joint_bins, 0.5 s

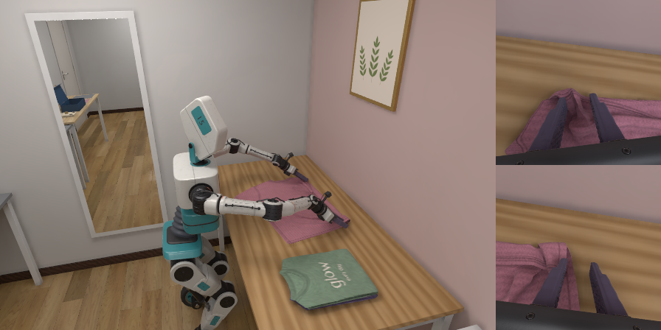R joints 88 26 -109 63 51 -38 65, 779 -211 33, 77 0 -64, 0 -100 1, 40. L joints 89 37 -111 63 60 -29 67, 773 321 32, 77 1 -64, 17 -96 20, 40. Torso joints 281. Base. Camera -3 -1457 1050, 19 88 -43, 97 -23 -3

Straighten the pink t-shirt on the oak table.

151 132 126 140 156 113 111 79 150 132 127 138 155 109 107 80 128 128 128 128
